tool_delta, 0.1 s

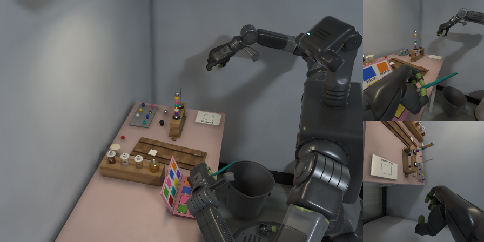R 170 651 1269, -27 87 42, -85 0 -53, 23, tips 16 21 106, 17 73 107, 6 44 74, -10 40 66, -22 39 60. L 133 789 727, 49 69 53, 51 26 -82, 0, tips 17 -37 106, 20 -54 108, 7 -45 62, -10 -43 56, -22 -42 51. Base. Camera 824, 2 60 80, 100 -3 0

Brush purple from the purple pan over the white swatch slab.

R500500501500500500501t500500500i500501500m500500500r500500500l501499500 L497503497t501494497i501508495m500500500r500500500l500500500 B500500500
